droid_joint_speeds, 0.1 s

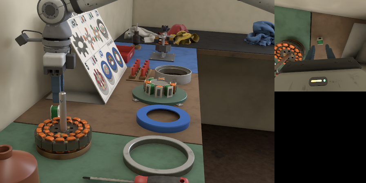R joints 3 65 47 0 67 -8, 795 -41 70, 0 0 -100, 8 -100 0, 36. Torso joints 481. Camera 581 747 382, 1 -94 -34, -100 -2 5

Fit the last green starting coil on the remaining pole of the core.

[0.00, 0.07, 0.04, 0.00, -0.11, 0.00, 0.67, 0.000]
